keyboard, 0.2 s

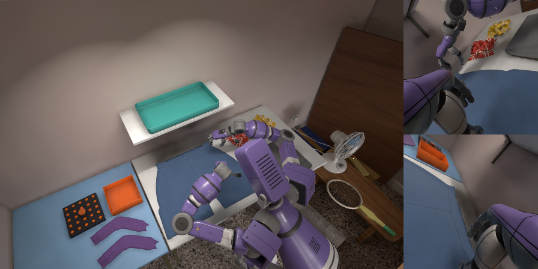R 52 1211 1017, -14 98 10, -98 -15 15, 44, tips 15 18 124, 21 76 125, 4 77 126, -12 78 122. L 76 1170 757, -1 100 0, 0 0 -100, 44, tips 15 -18 124, 21 -77 125, 4 -77 125, -12 -78 122. Base. Camera 1329, -3 74 67, 100 3 0

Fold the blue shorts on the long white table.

R> a5 f5 w9 q3 l1 z2 L> d30 f7 w2 e7 z3
